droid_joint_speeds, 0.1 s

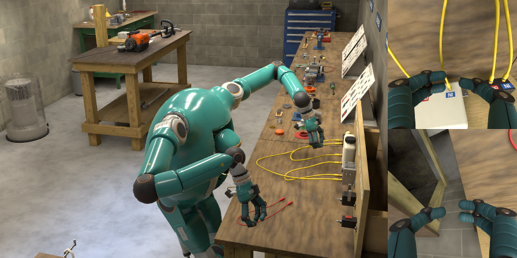R joints 37 78 -17 129 64 -91 -39, 439 -347 104, 41 -10 -91, 2 100 -10, 21, tips 0 -20 129, 12 18 130, -12 18 130. L joints 76 95 -67 129 70 -70 -30, 444 350 106, 41 11 -91, -3 99 11, 21, tips 0 19 130, 12 -18 131, -12 -19 130. Torso joints 470. Base. Camera 915 -1477 954, -49 78 -38, 85 52 -3

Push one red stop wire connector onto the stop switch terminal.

[-0.02, 0.01, 0.01, -0.01, 0.00, 0.02, -0.02, 0.83, 0.000, 0.000, 0.000, 0.000, 0.000, 0.000, 0.000, 0.000, 0.000, 0.01, -0.02, 0.00, 0.00, 0.00, -0.03, 0.01, 0.83, 0.000, 0.000, 0.000, 0.000, 0.000, 0.000, 0.000, 0.000, 0.000, 0.000, 0.037, 0.093, 0.51]
